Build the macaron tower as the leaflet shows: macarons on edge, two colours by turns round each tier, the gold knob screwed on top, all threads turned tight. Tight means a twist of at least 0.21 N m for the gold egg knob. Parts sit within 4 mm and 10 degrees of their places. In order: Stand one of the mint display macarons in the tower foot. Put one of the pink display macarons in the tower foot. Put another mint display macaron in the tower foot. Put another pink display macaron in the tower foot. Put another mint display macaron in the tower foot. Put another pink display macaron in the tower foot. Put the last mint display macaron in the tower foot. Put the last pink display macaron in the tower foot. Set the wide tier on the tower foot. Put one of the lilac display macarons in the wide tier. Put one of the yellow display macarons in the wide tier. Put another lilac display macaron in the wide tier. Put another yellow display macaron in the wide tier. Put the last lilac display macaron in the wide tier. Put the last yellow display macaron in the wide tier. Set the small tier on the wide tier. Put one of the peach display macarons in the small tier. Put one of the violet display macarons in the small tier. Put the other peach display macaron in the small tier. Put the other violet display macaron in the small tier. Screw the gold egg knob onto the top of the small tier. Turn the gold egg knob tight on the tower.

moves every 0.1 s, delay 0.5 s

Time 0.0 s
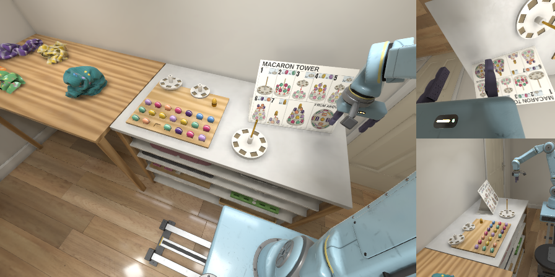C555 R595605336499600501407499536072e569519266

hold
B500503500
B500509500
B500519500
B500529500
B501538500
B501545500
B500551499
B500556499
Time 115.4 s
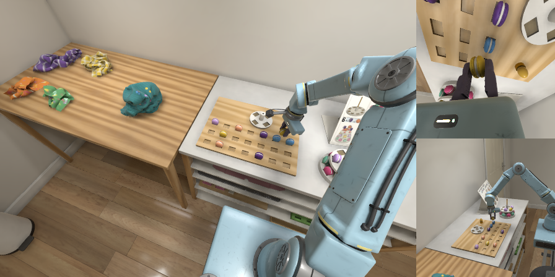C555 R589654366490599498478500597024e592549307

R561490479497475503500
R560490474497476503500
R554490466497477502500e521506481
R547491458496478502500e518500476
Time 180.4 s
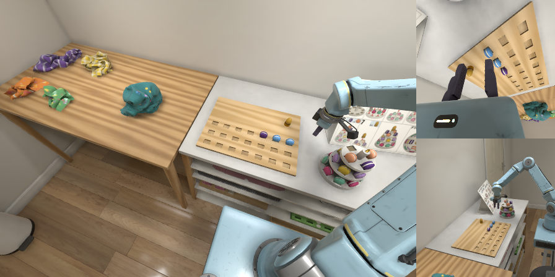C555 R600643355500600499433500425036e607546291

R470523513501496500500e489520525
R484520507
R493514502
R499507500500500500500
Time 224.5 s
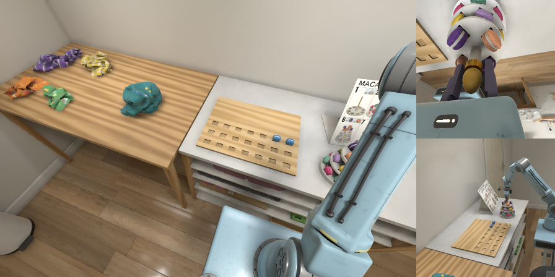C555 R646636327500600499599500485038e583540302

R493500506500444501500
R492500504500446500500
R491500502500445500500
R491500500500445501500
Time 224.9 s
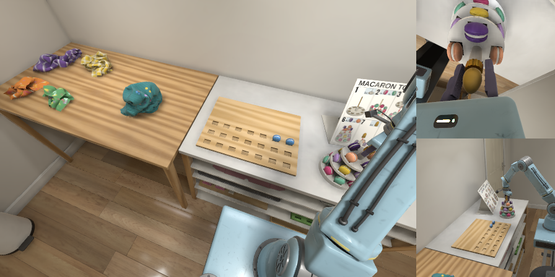C555 R646636331500600500578500563038e588539296

R491500498500445501500
R492500497500445500500
R492500495500446500500
R494501493499445500500
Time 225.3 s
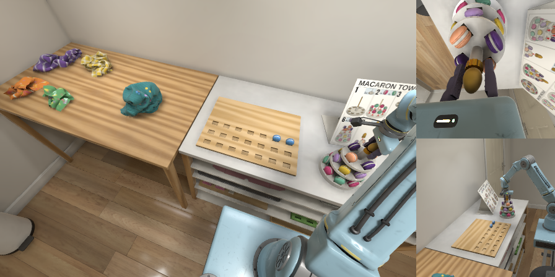C555 R642636333500600500505500600038e592537291

R496500492499445500500
R497500492500446501500
R499500492500445501500
R501500491500445501500e514500481
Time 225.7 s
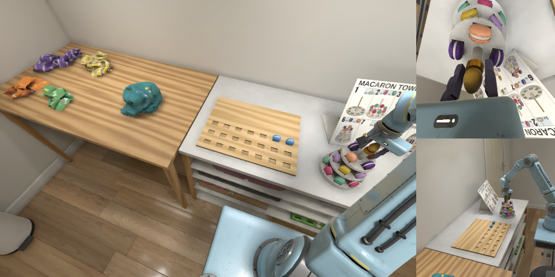C555 R639636332500600500430500571038e595535284

R502500492500446501500e515501482
R504500492500445500500e514502483
R505500494500445500500
R507500495500446501500
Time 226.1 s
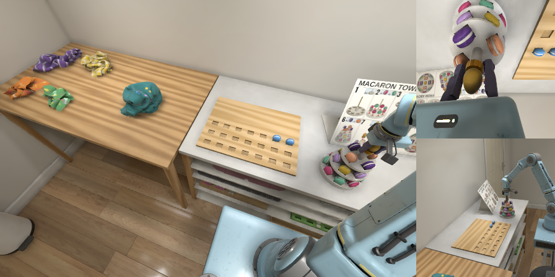C555 R637636328500600500400500494038e599534278

R508500496500447501500
R508501498500451501500
R507500500500455500500
R506500501500465500500
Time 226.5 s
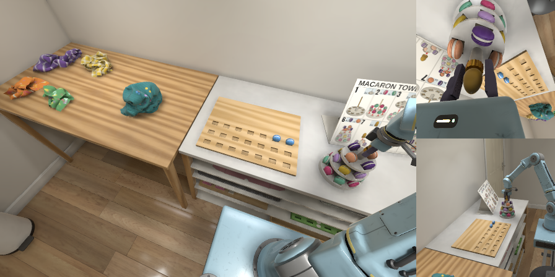C555 R639636325500600500437500423038e605535270

R504500501500475500500
R502501501500486500500
hold
hold
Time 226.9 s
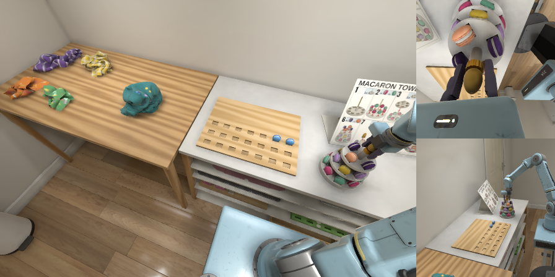C555 R642636324500600500507500400038e611537265

hold
hold
R499499502
R499499503500500500462
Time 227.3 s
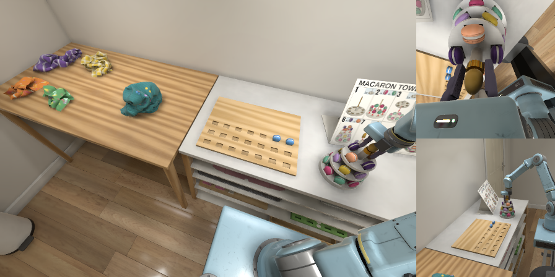C555 R643636324500600500530500405038e613539264

R499500502
hold
hold
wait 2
R499500500500501501500
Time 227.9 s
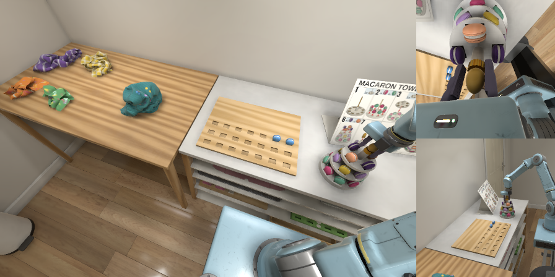C555 R643636325500600500530500405029e613539264

R499500500500509500500
R498501500500519500500
R496501500500531500500
R495501500500542500500
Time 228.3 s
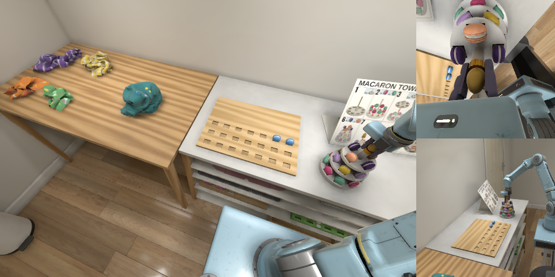C555 R643636325500600500530500405027e613539264

R494502501500549500500
R494502502500552499500
R494502503500553499500
R495502504500554500500
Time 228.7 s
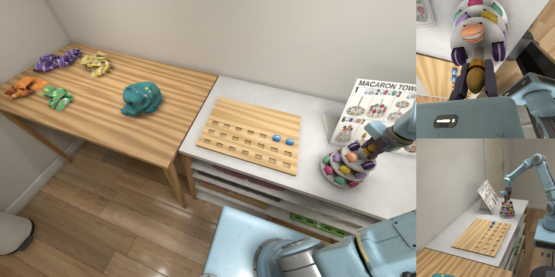C555 R642636325500600500510500401027e611538266

R496502505500554500500
R497502505500555500500
R499502506499557499500
R500501506499556499500
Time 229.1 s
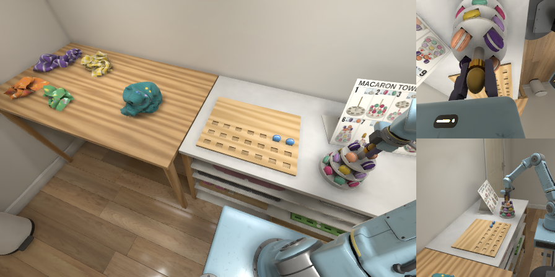C555 R640636326500600500440500420027e605535271

R501501506500557499500
R503501505500557499500
R504501505500557499500e493503514
R505501504499557499500
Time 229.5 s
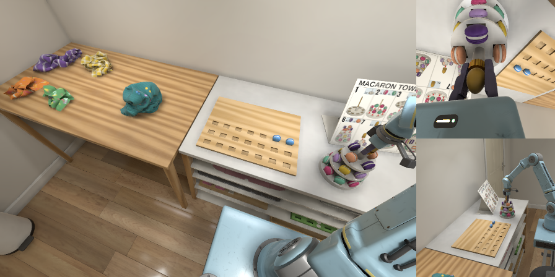C555 R639636328500600501400500491027e599534278

R506501502499556500500
R507501501500556499500
R507501499499557499500
R507501498499556499500
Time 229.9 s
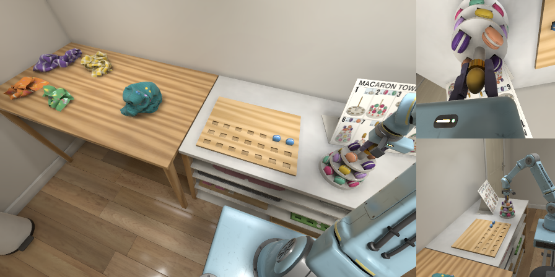C555 R639636331500600500428500570027e595535284

R507501497500556500500
R506501495500556499500
R505502494500556499500
R504502493500556499500
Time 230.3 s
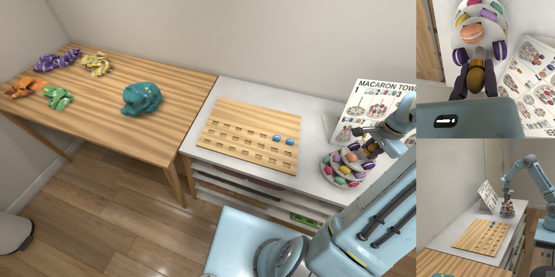C555 R642636332500600500506500600027e591536290

R503502492500556499500
R502502492500556499500
R500502492500553499500
R499502493499549499500
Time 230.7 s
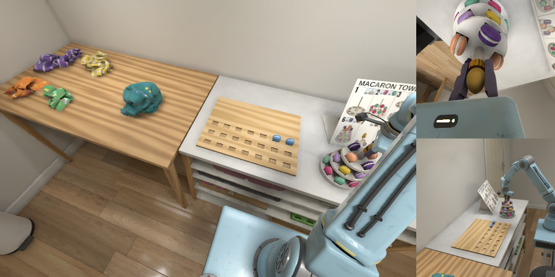C555 R644636331500600500579500561027e587538297

R498502493499544499500e489505512
R498502494499539499500e490505510
R498502495499534499500
R498502496499529499500
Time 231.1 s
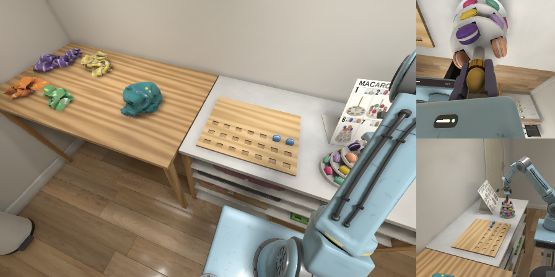C555 R645636328499600500598501481027e582541303

R498502496499527499500
R498502496499526499500
R498502497499522499500
R499502497499517499500
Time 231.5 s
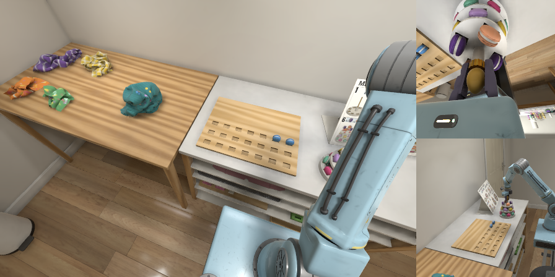C555 R644637326499600501567501426027e577543308

R500502498499510500500
hold
R501502498499501500500
hold
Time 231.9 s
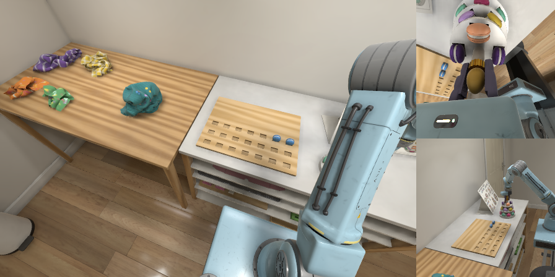C555 R643637325500600501534501406027e573545311

hold
R500502498499507500500
R499502497499516500500e491512514
R499502497499520499500e485520522
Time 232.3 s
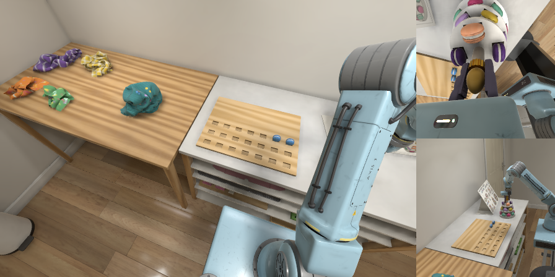C555 R642637325500600501522501402027e573546312

R499501497499520499500e484524524
R499501497499514500500
R500501498499507500500
hold
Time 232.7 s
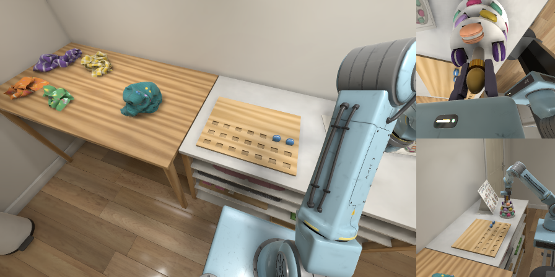C555 R642637325499600501511501401027e571548315

hold
R500501498499501500500
hold
hold
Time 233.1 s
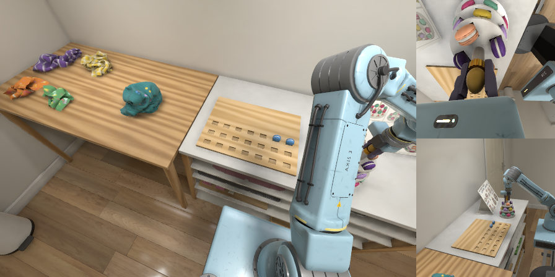C555 R641637325500600501492501400026e567554321

hold
hold
R500501498499501500516
hold
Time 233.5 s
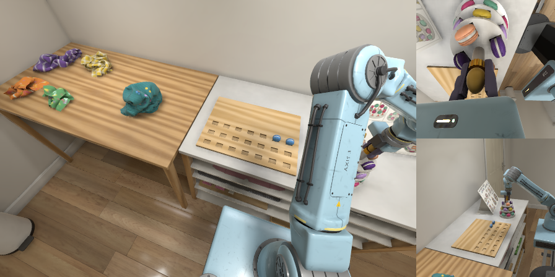C555 R641637325500600501492501400026e566554321

hold
hold
hold
hold
R500497499e498503503
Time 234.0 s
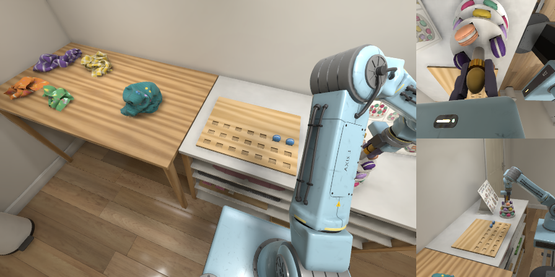C555 R641637325500600500491500400034e566554321

R500489497e494503504
R500477496e493497499
R501462496e491494496
R507455492e497489491
R516459484
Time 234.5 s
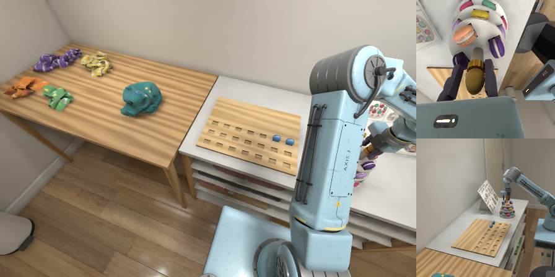C555 R641637325500600500490500400042e566555322

R523468477
R525478477
R521485481
R514491487
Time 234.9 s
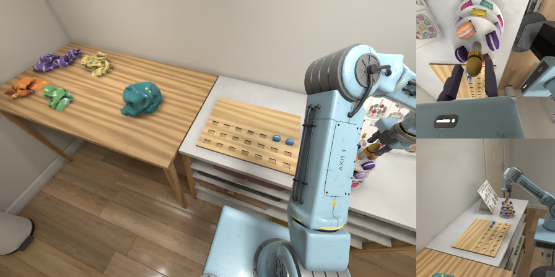C555 R642624323500600500491500400042e563552320

R507495493
R502498498
hold
hold
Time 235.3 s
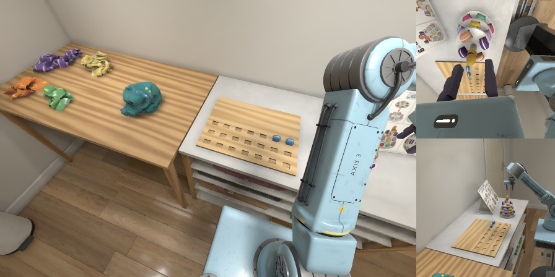C555 R651612314500600500491500400042e572547314

hold
hold
hold
hold
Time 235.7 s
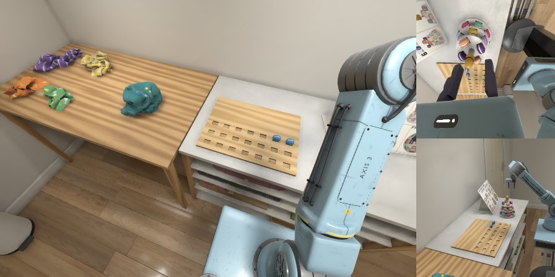C555 R654610311500600500491500400042e573547313

hold
hold
hold
hold
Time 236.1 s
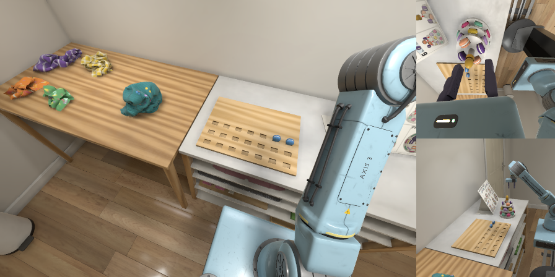C555 R654610311500600500491500400042e573547313

hold
hold
hold
hold
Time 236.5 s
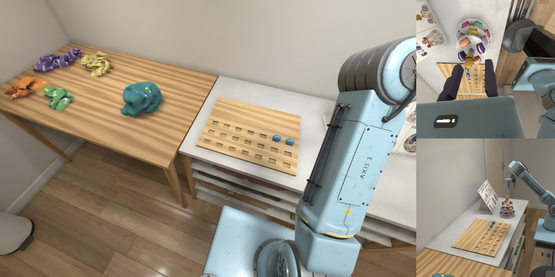C555 R654610311500600500491500400042e573547313

done
